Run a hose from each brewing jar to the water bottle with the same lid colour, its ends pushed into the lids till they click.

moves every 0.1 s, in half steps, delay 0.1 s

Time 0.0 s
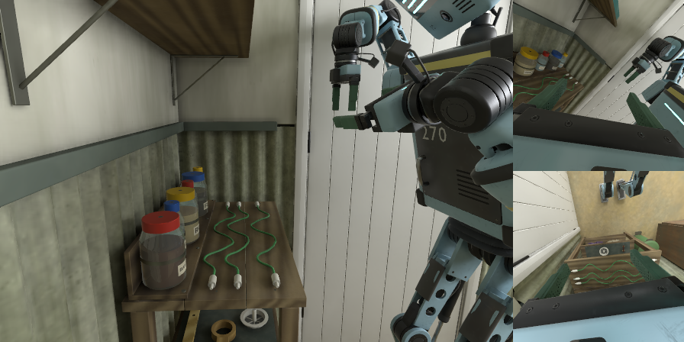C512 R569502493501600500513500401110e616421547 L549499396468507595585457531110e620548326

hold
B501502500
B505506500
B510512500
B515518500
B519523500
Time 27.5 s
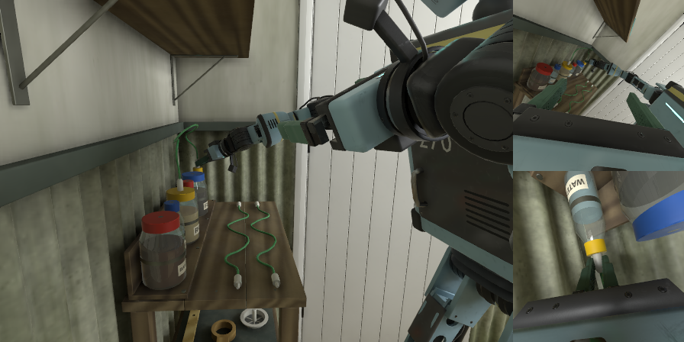C512 R443555539421549537456498410014e559504527 L519499346468507595585457531110e590548276

hold
hold
R502540501
R502532501496500491500
R502520501497500493500
R500508500499498494500
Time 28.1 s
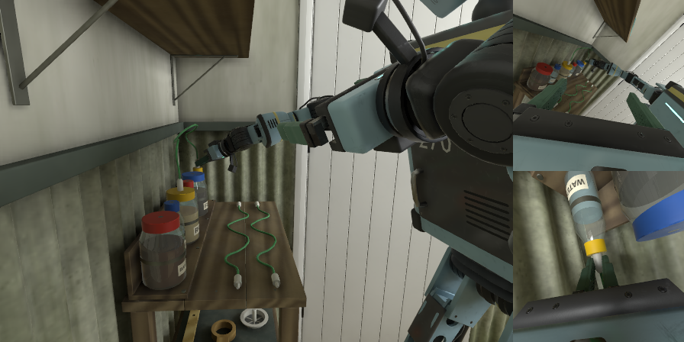C512 R443555539421549537456498410014e560504527 L519499346468507595585457531110e590548276

R500500500498498496500
R502494501498500499500
hold
hold
hold
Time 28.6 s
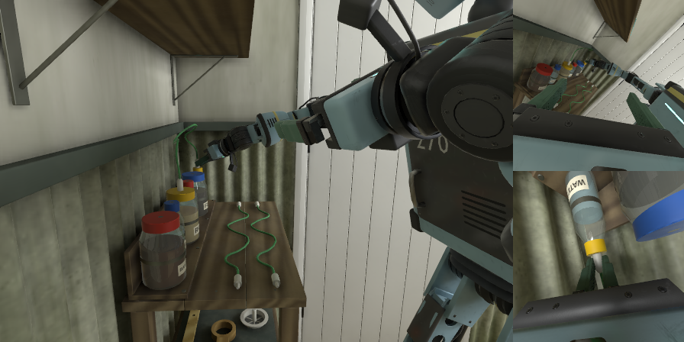C512 R443555539422550536457498410014e560504528 L518499346468507595585457532110e589548276

R502494501
R502494501502500501524
Re497492501
hold
R501508498
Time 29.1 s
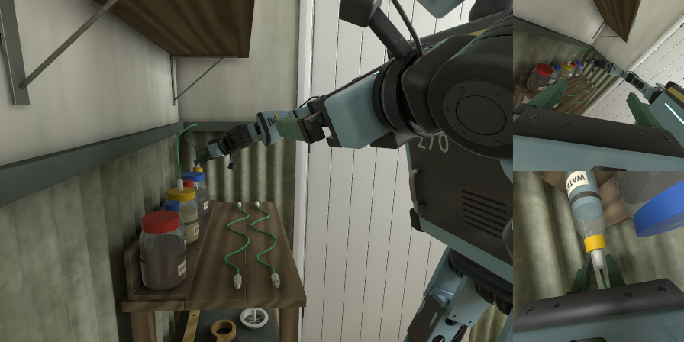C512 R443554540421549537457499410038e560503528 L519499346468507595585458532110e589548276

R504504498
R517496492
R533486485498502499500
R557478481490506494500
R575476474481510488500
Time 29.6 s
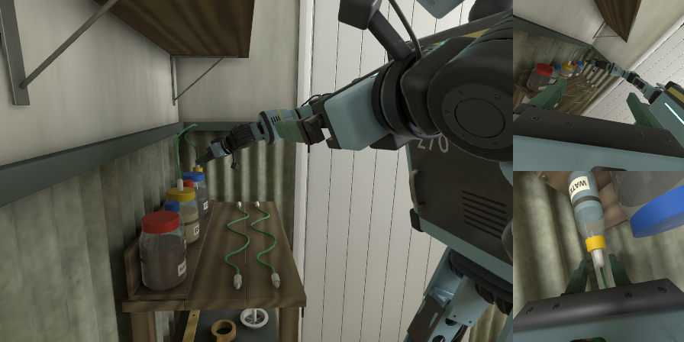C512 R449552537422551537456498410038e566500531 L519499346468507595585457531110e589548276

R580490458474512481500
R573508440469516478500
R553518420467518477500
R536522405469516478500
R528522395467516477500
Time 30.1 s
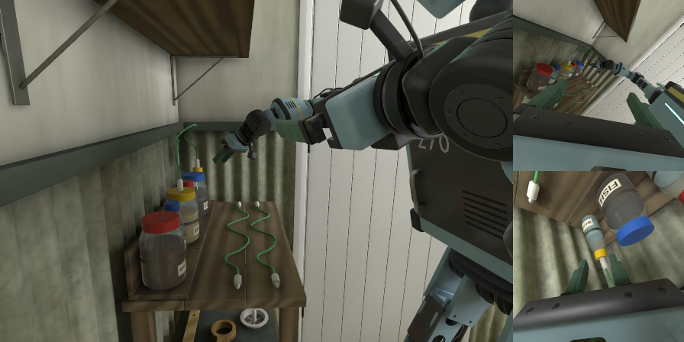C512 R468552519439574530441483421038e571497533 L519499346468507595585457531110e589548276

R525522393467518477500
R522520393467518477500e453506477
R522520393469516478500e454506476
R522518393469516478500e455510474
R523522392467518477500e455512474
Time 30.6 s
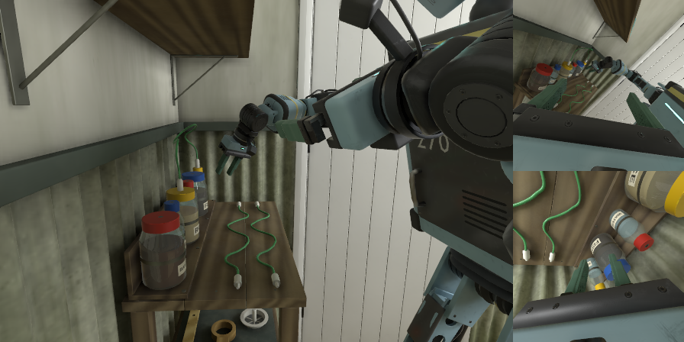C512 R474557490460591513425476439038e559499528 L519499346468507595585457532110e590547276

R522518393467518477500
R521516395469516478500
R521514395468516480500
R522516393467516477500
R522514393467518477500
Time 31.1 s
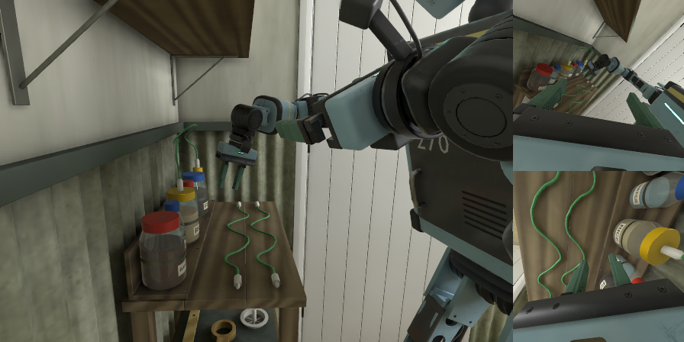C512 R479561464478597492412476458038e548504519 L519499346468507595585457532110e589548276

R522516393468518480500
R520516392468516480500e472522466
R519520394468516480500e473524464
R517530397468518480500e477532465
R519544403467518477500
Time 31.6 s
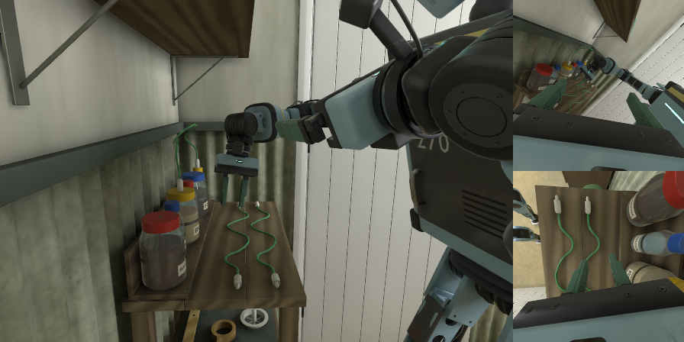C512 R486568431495593463403487482038e540511510 L518499346468507595585457532110e589548276

R513546416470516481500
R510550428473514483500
R505546447478512486500
R502540463485508490500
R500530477492504495500
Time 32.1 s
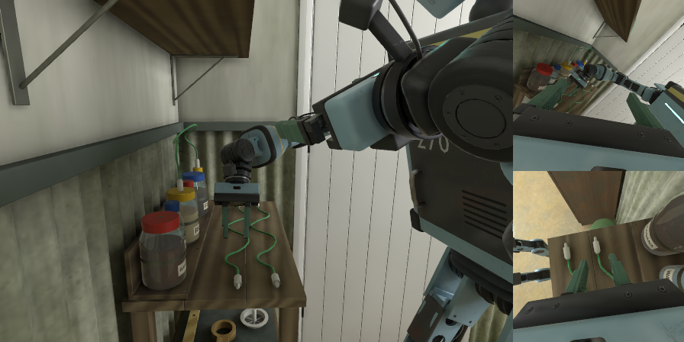C512 R488579415502583444400499495038e538523502 L518499346468507595585457532110e589548276

R501522487
R502510494
hold
hold
R499500502
hold
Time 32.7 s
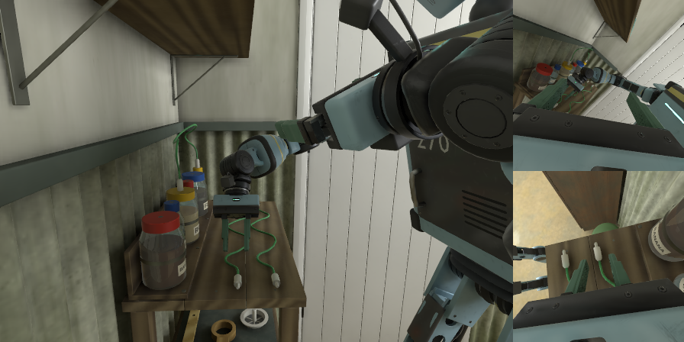C512 R488583412503582442400500496038e538525500 L518499346468507595585457532110e589548276

hold
hold
R502516494
R504532486
R507550478500498500500
R505558473e495524471
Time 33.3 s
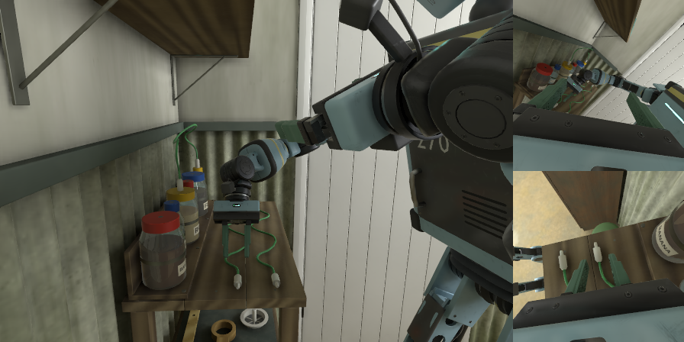C512 R489591408503582442400500495038e538528497 L519499346468507595585457532110e589548276

R503550476500498500500e494518475
R502532482
R502520489
R502512494
hold
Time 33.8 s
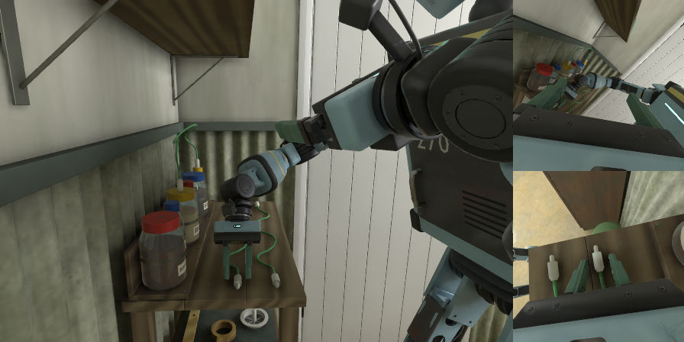C512 R489598405503582442400500494038e537532493 L519499346468507595585457532110e589548276

R500502500
R500500500499500502462
hold
R500500500
hold
hold
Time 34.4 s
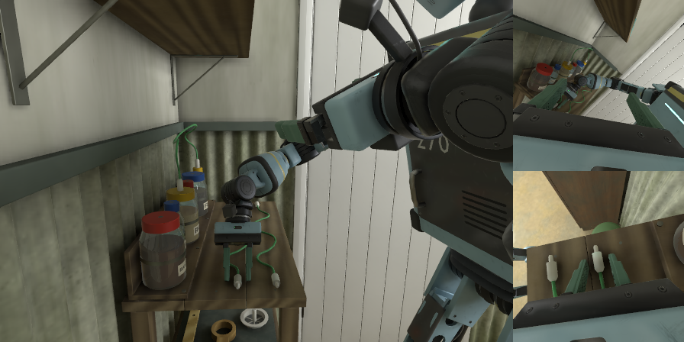C512 R489598405503581442400500494038e537532493 L518499346468507595585457532110e589548276

hold
hold
hold
hold
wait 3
R500482500502498501500
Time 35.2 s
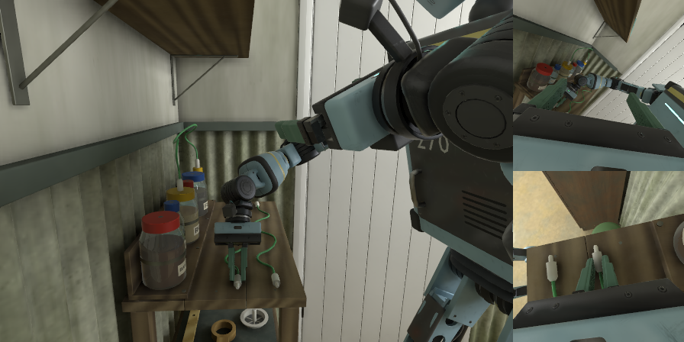C512 R490598405503582442400500494014e537532493 L518499346468507595585457532110e589548276

R500460500506494506500
R500440500515480521500
R503428499525464535500
R500418500532456544500
R497414501536454548500e470436495
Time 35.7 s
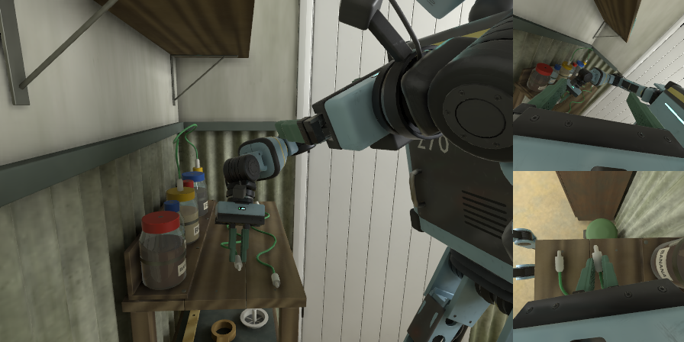C512 R489581405494590457407479469014e533522495 L518499346468507595585457531110e589548276

R490416501536454548500e470436491
R481416500534454547500e474440486
R471422501534454547500e477446483
R460422501536452548500e480446483
R447432502536452548500e483452482
